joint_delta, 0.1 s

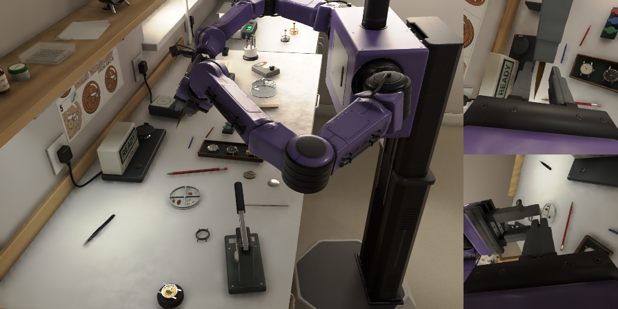R joints 100 41 79 104 107 29 26, 550 33 1088, 29 82 -49, 41 -57 -71, 2. L joints 82 51 106 110 68 65 -59, 555 67 1079, 40 -58 -71, -87 1 -50, 30. Torso joints 774. Base. Camera 390 1121 1674, 3 -81 -58, -100 -1 -4

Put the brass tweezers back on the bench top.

R499500500500500500499498 L500500500500499499501500 B500500500
